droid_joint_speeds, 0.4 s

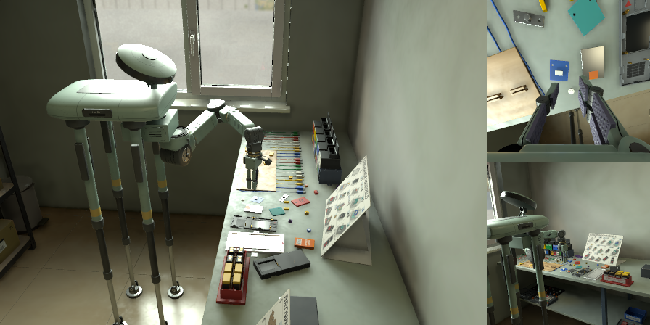R joints -69 103 80 130 73 89 -42, 581 11 874, 0 -1 -100, -33 -94 1, 35. Torso joints 609. Base. Camera 639 -1602 1809, -6 89 -46, 100 6 0

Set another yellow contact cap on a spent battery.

[-0.56, -0.02, 0.11, -0.27, 0.07, 0.00, 0.19, 0.71, -0.002, 0.000, 0.000, 0.000]
